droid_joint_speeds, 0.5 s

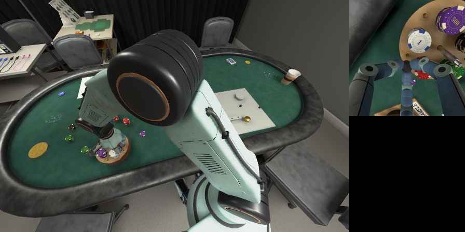R joints -42 27 102 -5 43 44, 344 343 896, -2 4 -100, 100 3 -2, 10, tips 0 -14 145, 12 7 146, -10 6 145. Torso joints 241. Base. Camera 39 179 1477, 51 -25 -83, -44 -90 0

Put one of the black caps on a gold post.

[-0.13, 0.09, -0.19, 0.02, 0.09, -0.58, 1.00, 0.000, 0.002, -0.002, 0.000, -0.002, 0.000, 0.000, 0.002, 0.002, 0.000, 0.000, 0.000, 0.000]
